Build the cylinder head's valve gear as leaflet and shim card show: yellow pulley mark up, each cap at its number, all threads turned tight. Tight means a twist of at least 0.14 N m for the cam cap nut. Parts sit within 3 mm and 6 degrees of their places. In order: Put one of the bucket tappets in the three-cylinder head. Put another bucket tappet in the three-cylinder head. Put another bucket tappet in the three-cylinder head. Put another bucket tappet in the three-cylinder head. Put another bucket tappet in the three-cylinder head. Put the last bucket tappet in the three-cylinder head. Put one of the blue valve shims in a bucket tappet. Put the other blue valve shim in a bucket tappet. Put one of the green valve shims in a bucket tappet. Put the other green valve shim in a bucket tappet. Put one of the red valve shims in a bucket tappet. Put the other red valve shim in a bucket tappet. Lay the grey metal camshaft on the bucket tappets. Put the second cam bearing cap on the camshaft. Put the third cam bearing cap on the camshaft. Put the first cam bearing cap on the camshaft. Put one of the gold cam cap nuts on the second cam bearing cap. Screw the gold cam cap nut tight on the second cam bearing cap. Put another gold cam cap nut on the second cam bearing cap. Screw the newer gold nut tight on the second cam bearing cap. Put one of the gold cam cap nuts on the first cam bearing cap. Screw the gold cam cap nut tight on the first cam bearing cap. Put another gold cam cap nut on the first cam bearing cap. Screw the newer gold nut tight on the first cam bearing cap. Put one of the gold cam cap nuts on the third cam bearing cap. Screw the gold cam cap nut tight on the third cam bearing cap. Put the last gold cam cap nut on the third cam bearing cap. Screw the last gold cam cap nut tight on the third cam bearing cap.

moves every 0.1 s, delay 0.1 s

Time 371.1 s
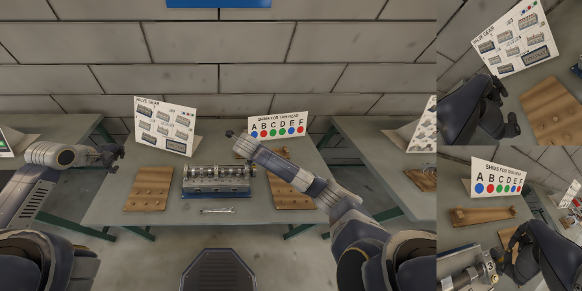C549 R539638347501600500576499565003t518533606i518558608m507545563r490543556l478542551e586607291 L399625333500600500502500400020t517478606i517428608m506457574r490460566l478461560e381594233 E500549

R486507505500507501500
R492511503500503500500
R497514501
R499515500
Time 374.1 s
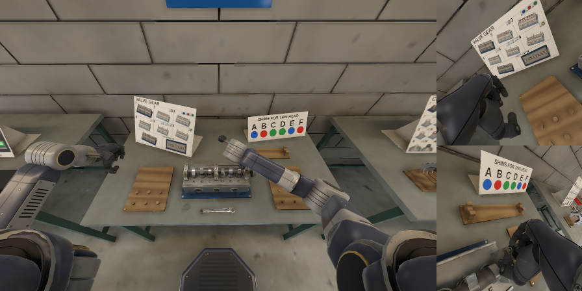C549 R533648349500600500574499568009t518529606i518565607m506543572r490541563l478540556e581609292 L399625333500600500502500400020t517478606i517428608m506457574r490460566l478461560e382594233 E500549

R490500500r500500502
R494500496500499500500l501500502
R507499488r500499501
R516500490r500499501
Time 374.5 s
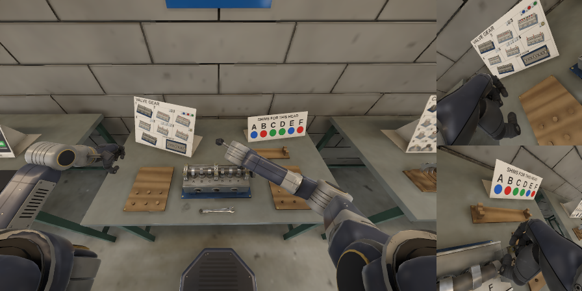C549 R531648349500600500565500576010t518529606i518565608m507543574r490541565l478539558e582609291 L399626333500600500502500400020t517478606i517428608m506457574r490460566l478461560e382594233 E500549

R518500501e512498495
R508500511i500499500
R493500516
R483499511
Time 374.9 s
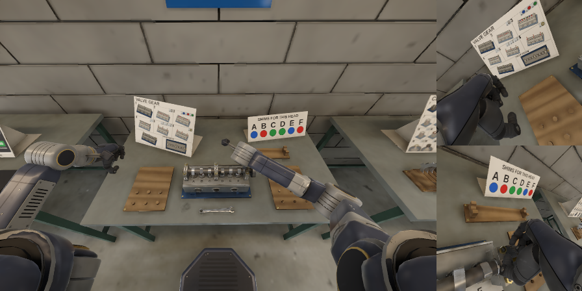C549 R536648349500600500565500576010t517529606i518565608m507543574r490540566l479539560e585609290 L399625333500600500502500400020t517478606i517428608m506457574r490460566l478461560e381594233 E500549

R482500501t506500500
R493501489t503500500
R509500481t501500500
R518499486t499500500e515502488
